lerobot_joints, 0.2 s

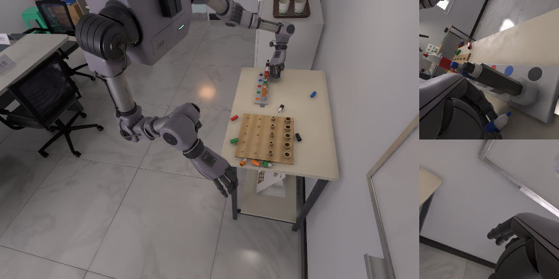R joints -11 4 136 2 -88 3, 380 -281 208, 0 0 -100, 100 0 0, 96, tips 15 -12 123, 26 105 124, 5 106 125, -16 106 122, -40 102 103. L joints 2 50 58 93 -85 -142, 329 557 34, 33 -7 -94, 21 98 1, 14, tips 15 -32 124, 22 -62 125, 5 -61 126, -11 -40 61, -27 -38 56. Torso joints 519. Base. Camera 588 -587 849, -37 52 -77, 87 47 -10
{"right_j1.pos": -11.1, "right_j2.pos": 3.6, "right_j3.pos": 136.3, "right_j4.pos": 2.3, "right_j5.pos": -88.3, "right_j6.pos": 2.6, "right_grip.pos": 100, "right_thumb_x.pos": 15.0, "right_thumb_y.pos": -12.1, "right_thumb_z.pos": 123.1, "right_index_x.pos": 25.9, "right_index_y.pos": 105.4, "right_index_z.pos": 124.4, "right_middle_x.pos": 5.0, "right_middle_y.pos": 106.3, "right_middle_z.pos": 125.3, "right_ring_x.pos": -16.1, "right_ring_y.pos": 106.2, "right_ring_z.pos": 121.7, "right_little_x.pos": -39.7, "right_little_y.pos": 102.0, "right_little_z.pos": 103.2, "left_j1.pos": 2.4, "left_j2.pos": 50.1, "left_j3.pos": 58.5, "left_j4.pos": 93.3, "left_j5.pos": -84.9, "left_j6.pos": -141.9, "left_grip.pos": 15, "left_thumb_x.pos": 15.4, "left_thumb_y.pos": -32.0, "left_thumb_z.pos": 124.4, "left_index_x.pos": 21.7, "left_index_y.pos": -61.6, "left_index_z.pos": 125.2, "left_middle_x.pos": 5.0, "left_middle_y.pos": -60.6, "left_middle_z.pos": 125.6, "left_ring_x.pos": -11.4, "left_ring_y.pos": -40.0, "left_ring_z.pos": 60.6, "left_little_x.pos": -27.1, "left_little_y.pos": -37.5, "left_little_z.pos": 55.6, "t1.pos": 518.7, "forward.pos": 0.0, "left.pos": 0.0, "turn_left.pos": 0.0}

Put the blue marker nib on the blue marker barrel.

{"right_j1.pos": -11.1, "right_j2.pos": 3.7, "right_j3.pos": 136.3, "right_j4.pos": 2.3, "right_j5.pos": -88.2, "right_j6.pos": 2.6, "right_grip.pos": 100, "right_thumb_x.pos": 15.0, "right_thumb_y.pos": -12.0, "right_thumb_z.pos": 123.1, "right_index_x.pos": 25.9, "right_index_y.pos": 105.4, "right_index_z.pos": 124.4, "right_middle_x.pos": 5.0, "right_middle_y.pos": 106.3, "right_middle_z.pos": 125.3, "right_ring_x.pos": -16.1, "right_ring_y.pos": 106.2, "right_ring_z.pos": 121.8, "right_little_x.pos": -39.7, "right_little_y.pos": 102.0, "right_little_z.pos": 103.2, "left_j1.pos": -2.4, "left_j2.pos": 54.3, "left_j3.pos": 72.0, "left_j4.pos": 89.7, "left_j5.pos": -87.0, "left_j6.pos": -140.8, "left_grip.pos": 0, "left_thumb_x.pos": 16.9, "left_thumb_y.pos": -46.6, "left_thumb_z.pos": 119.9, "left_index_x.pos": 20.8, "left_index_y.pos": -54.1, "left_index_z.pos": 122.7, "left_middle_x.pos": 5.0, "left_middle_y.pos": -52.5, "left_middle_z.pos": 122.4, "left_ring_x.pos": -11.4, "left_ring_y.pos": -40.2, "left_ring_z.pos": 58.4, "left_little_x.pos": -27.1, "left_little_y.pos": -37.5, "left_little_z.pos": 54.6, "t1.pos": 518.7, "forward.pos": 0.0, "left.pos": 0.0, "turn_left.pos": 0.0}
